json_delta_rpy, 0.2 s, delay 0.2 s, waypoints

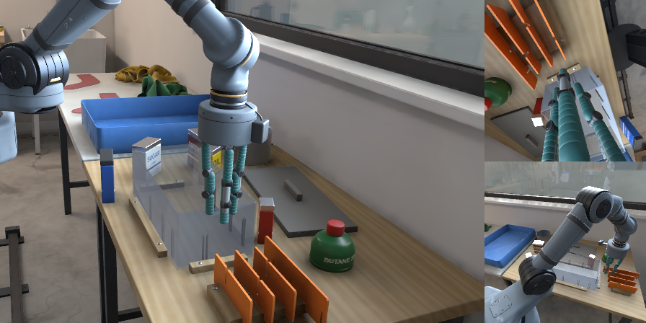R 494 -350 144, 0 1 -100, -96 -28 0, 34. Base. Camera 161 -1154 554, 39 86 -34, 92 -40 5

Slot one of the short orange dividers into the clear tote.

{"arm": {"position": {"x": -11.6, "y": -57.1, "z": -18.0}, "rotation": {"roll": -0.7, "pitch": 0.2, "yaw": -9.0}}}
